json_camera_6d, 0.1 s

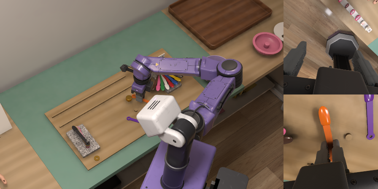R -6 12 1995, -5 60 80, -40 72 -56, 11. L -450 353 1374, -4 60 80, 37 -73 57, 94. Base. Camera 1655, 4 -60 -80
{"right": {"position": [-0.006, 0.012, 1.995], "rotation": [0.915, 0.347, -0.207, -0.402, 0.723, -0.562], "gripper": 0.011}, "left": {"position": [-0.450, 0.353, 1.374], "rotation": [-0.929, -0.318, 0.189, 0.368, -0.734, 0.571], "gripper": 0.094}, "base": [0.000, 0.000, 0.000]}

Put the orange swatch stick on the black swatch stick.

{"right": {"position": [-0.048, 0.035, 1.961], "rotation": [0.995, -0.048, 0.085, 0.090, 0.797, -0.597], "gripper": 0.000}, "left": {"position": [-0.451, 0.353, 1.375], "rotation": [-0.929, -0.318, 0.190, 0.368, -0.735, 0.570], "gripper": 0.094}, "base": [0.000, 0.000, 0.000]}
